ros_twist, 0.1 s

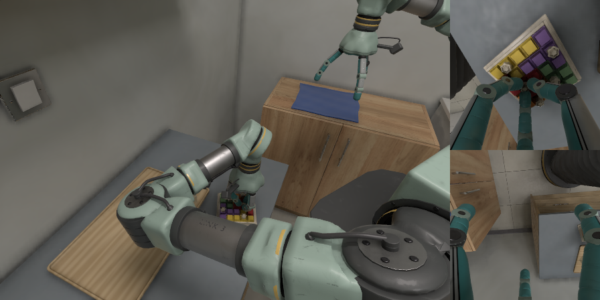R 448 -259 1140, 0 0 -100, 0 100 0, 142, tips 0 -82 147, 71 41 147, -71 41 147. L 405 117 861, 1 1 -100, 66 75 1, 9, tips 0 12 147, 11 -6 147, -12 -6 147. Base. Camera 45 428 1453, 64 -42 -64, -53 -85 3

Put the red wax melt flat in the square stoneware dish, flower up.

right_twist: {linear: {x: 0.000, y: 0.000, z: 0.000}, angular: {x: 0.00, y: 0.00, z: 0.00}}
right_gripper: {position: 0.142}
right_thumb: {thumb_x: 0.000, thumb_y: 0.000, thumb_z: 0.000}
right_index: {index_x: 0.000, index_y: 0.000, index_z: 0.000}
right_middle: {middle_x: 0.000, middle_y: 0.000, middle_z: 0.000}
left_twist: {linear: {x: 0.000, y: 0.000, z: 0.000}, angular: {x: 0.00, y: 0.00, z: 0.00}}
left_gripper: {position: 0.000}
left_thumb: {thumb_x: 0.000, thumb_y: 0.012, thumb_z: 0.009}
left_index: {index_x: 0.000, index_y: 0.000, index_z: 0.000}
left_middle: {middle_x: -0.010, middle_y: -0.005, middle_z: 0.007}
cmd_vel: {linear: {x: 0.000, y: 0.000}, angular: {z: 0.00}}
